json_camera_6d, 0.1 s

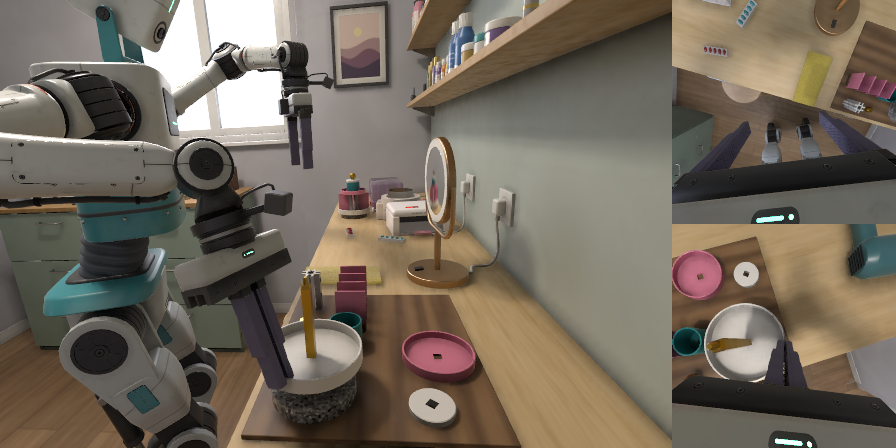R -70 182 421, 32 94 8, -51 25 -82, 3. L -91 -163 917, 5 97 25, 33 22 -92, 128. Base. Camera 361, -5 -97 -25
{"right": {"position": [-0.070, 0.182, 0.421], "rotation": [0.797, -0.224, -0.561, -0.511, 0.247, -0.823], "gripper": 0.003}, "left": {"position": [-0.091, -0.163, 0.917], "rotation": [0.944, -0.132, 0.303, 0.326, 0.222, -0.919], "gripper": 0.128}, "base": [0.000, 0.000, 0.000]}

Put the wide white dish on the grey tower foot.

{"right": {"position": [-0.069, 0.204, 0.427], "rotation": [0.797, -0.224, -0.561, -0.509, 0.250, -0.824], "gripper": 0.000}, "left": {"position": [-0.091, -0.163, 0.917], "rotation": [0.944, -0.132, 0.303, 0.326, 0.222, -0.919], "gripper": 0.128}, "base": [0.000, 0.000, 0.000]}
